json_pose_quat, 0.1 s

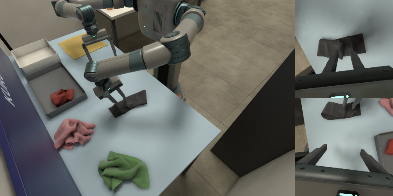R 508 -53 150, 6 34 -94, 87 -48 -12, 125. L 612 161 57, -30 14 -94, 87 -36 -33, 40. Base. Camera 944 610 765, -48 -39 -79, -63 78 0
{"right": {"position": [0.508, -0.053, 0.150], "rotation": [0.135, -0.852, -0.493, -0.111], "gripper": 0.125}, "left": {"position": [0.612, 0.161, 0.057], "rotation": [0.144, -0.821, -0.546, 0.085], "gripper": 0.040}, "base": [0.000, 0.000, 0.000]}

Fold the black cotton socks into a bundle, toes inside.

{"right": {"rotation": [0.134, -0.853, -0.493, -0.111]}, "left": {"position": [0.627, 0.159, 0.062], "rotation": [0.093, -0.810, -0.577, 0.055]}}
